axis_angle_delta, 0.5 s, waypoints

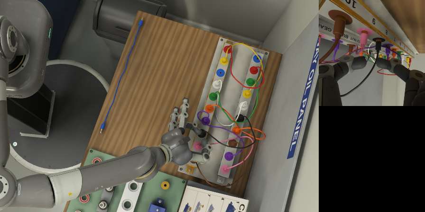R 667 -143 78, 66 46 -59, -59 80 -5, 18, tips 0 -23 158, 30 124 157, 0 18 160, -30 125 157. Base. Camera 543 -364 1408, -2 23 -97, 99 10 0

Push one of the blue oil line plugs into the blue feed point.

position: -0.5 -4.4 6.7; rotation: -0.99 0.12 0.00 18.4; gripper: 1.5; thumb: 0.0 0.3 0.0; index: 0.0 0.0 0.0; middle: 0.0 0.0 0.0; ring: 0.0 -0.1 0.0
base: 0.0 0.0 0.0
